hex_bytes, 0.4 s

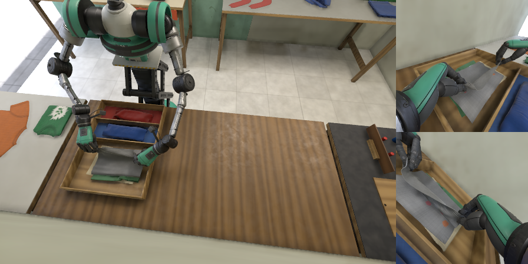R -542 886 370, 7 94 -33, 18 -34 -92, 0, tips 16 44 124, 23 52 126, 6 47 126, -13 47 122, -28 49 109. L -321 889 334, -66 72 23, 51 20 84, 0, tips 13 -44 125, 21 -53 126, 9 -53 128, -12 -47 122, -27 -49 110. Base. Camera 962, 1 88 48, 100 -1 0

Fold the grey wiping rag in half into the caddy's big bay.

81579083E828807806FFF8008008008008008008008008008008008008008008007FB85984076F7DA87AFFF800800800800800800800800800800800800800800800800800800
